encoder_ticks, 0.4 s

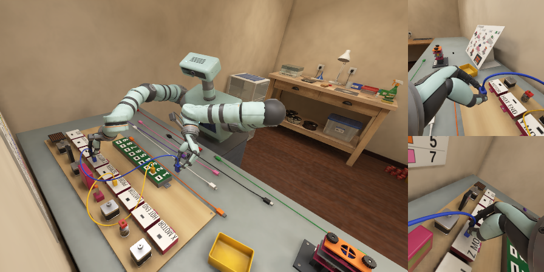R joints 132 18 -116 39 -122 116 -82, 726 -83 69, 31 0 -95, 0 -100 0, 0, tips 14 33 103, 19 47 105, 6 37 56. L joints 148 75 -112 125 -155 124 -46, 579 267 154, 71 0 -71, 0 -100 0, 5, tips 15 -25 105, 16 -48 105, 6 -38 53. Torso joints 85. Base. Camera 911 609 565, -68 -53 -51, -66 74 12
3549,2252,731,2494,659,3370,1118,0,14,33,103,19,47,105,6,37,56,3736,2904,771,3470,288,3457,1527,5,15,-25,105,16,-48,105,6,-38,53,85,0,0,2048

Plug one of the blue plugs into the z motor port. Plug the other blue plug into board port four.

3551,2257,732,2501,660,3368,1122,0,13,39,102,14,41,103,6,38,53,3739,2905,770,3474,288,3460,1527,0,17,-41,100,17,-33,99,6,-38,53,85,0,0,2048
